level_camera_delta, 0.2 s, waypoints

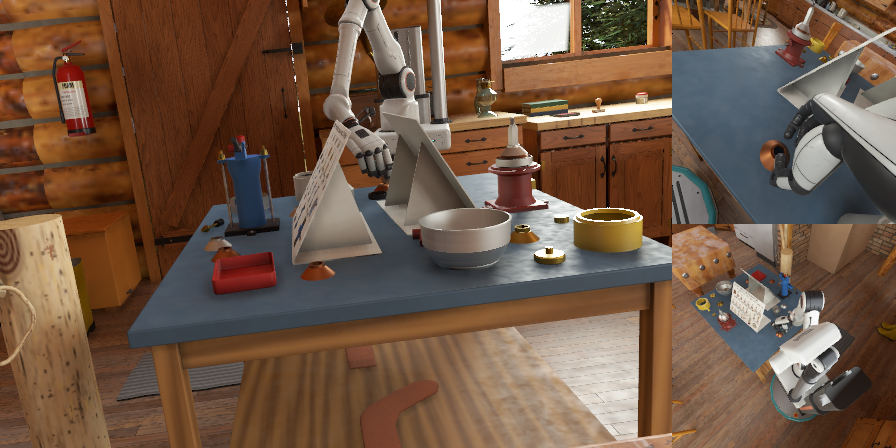R 118 331 1914, 18 98 9, 43 0 -90, 18, tips 24 39 155, 24 94 157, 9 62 105, -14 57 93, -30 56 85. Base. Camera 1097, -3 23 97, 99 11 0

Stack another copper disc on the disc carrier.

R502514500500500500499t500500500i500500500m500500499r500500500l500500500 B500501500
